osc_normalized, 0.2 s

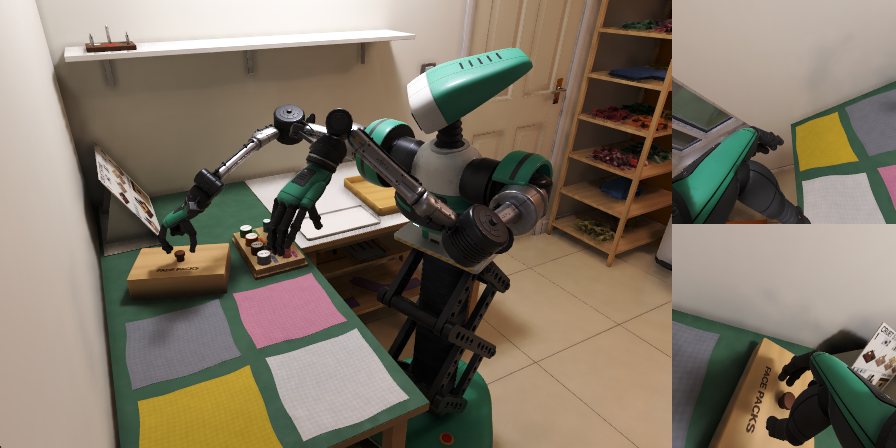R 571 -508 135, 0 0 -100, 67 -75 0, 50, tips 15 14 124, 24 79 125, 6 79 125, -10 40 66, -22 38 60. L 566 -4 375, 0 1 -100, -100 0 0, 96, tips 15 12 123, 21 -106 124, 4 -106 125, -13 -107 122, -28 -104 102. Base. Camera 1072 603 815, -63 -62 -47, -70 71 0

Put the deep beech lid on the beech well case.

[-0.017, -0.054, -0.015, -0.008, 0.003, -0.188, -0.04, 0.000, 0.000, 0.000, 0.000, 0.000, 0.000, 0.000, 0.000, 0.000, 0.000, 0.000, 0.000, 0.000, 0.000, 0.000, 0.000, 0.000, 0.000, 0.000, 0.000, 0.000, -1.00, 0.000, 0.000, 0.000, 0.000, 0.000, 0.000, 0.000, 0.000, 0.000, 0.000, 0.000, 0.000, 0.000, 0.000, 0.000, 0.000, 0.000, 0.000]
